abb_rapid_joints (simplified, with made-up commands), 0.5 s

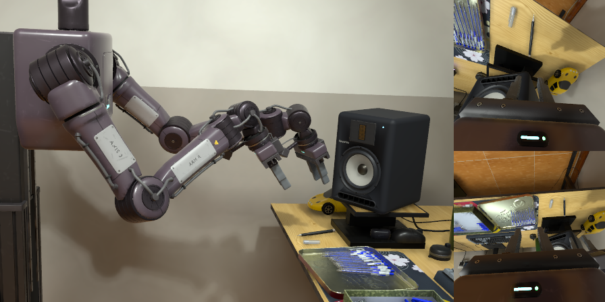R joints 30 3 -41 98 10 -92 30, 587 0 217, 56 2 -83, -3 100 0, 34. L joints 46 2 -18 61 8 -81 27, 740 186 182, 44 16 -88, -34 94 0, 34. Torso joints 739. Camera 312 -1287 570, 9 97 -21, 100 -9 4
T_ROB_R: MoveAbsJ [29.9,3.4,-40.9,98.4,10.3,-92.2,29.6], v10, fine, tool0;
T_ROB_R: g_MoveTo 34.0;
T_ROB_L: MoveAbsJ [46.1,2.1,-18.2,60.7,7.8,-81.3,26.5], v10, fine, tool0;
T_ROB_L: g_MoveTo 33.7;
Set_torso [738.7];

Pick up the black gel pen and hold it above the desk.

T_ROB_R: MoveAbsJ [30.3,3.2,-40.6,98.6,10.7,-92.9,28.9], v150, fine, tool0;
T_ROB_L: MoveAbsJ [46.4,2.1,-18.2,61.1,8.1,-82.0,26.2], v150, fine, tool0;
Set_torso [684.3];
